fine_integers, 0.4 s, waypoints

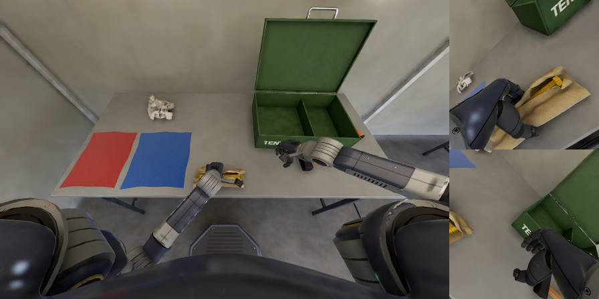R 426 -254 128, -5 -1 -100, 98 20 -5, 50, tips 15 14 124, 21 79 125, 4 79 125, -13 80 122, -28 81 109. L 385 27 17, 0 0 -100, -100 8 0, 55, tips 16 1 124, 21 -70 126, 4 -69 126, -12 -67 122, -28 -61 110. Base. Head 0 57. Camera 102 -1 705, 54 0 -84, 0 -100 0
42559,-25411,12778,-19655,-24051,585,4981,1473,1418,12400,2126,7888,12516,389,7912,12519,-1260,7951,12169,-2792,8140,10915,38536,2709,1725,21337,-23057,-74,5545,1642,69,12420,2106,-7011,12592,384,-6941,12579,-1236,-6711,12179,-2763,-6138,10975,0,0,0,0,9959

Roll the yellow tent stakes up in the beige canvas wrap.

42573,-25412,12774,-19654,-24050,587,5004,1485,1454,12400,2120,7835,12519,395,7867,12515,-1255,7923,12173,-2787,8113,10911,38620,2746,1915,21335,-23052,-74,4006,1641,-2469,12411,2089,-5726,12288,398,-6310,12404,-1222,-6390,12076,-2710,-6469,10968,-3,0,0,30,9943
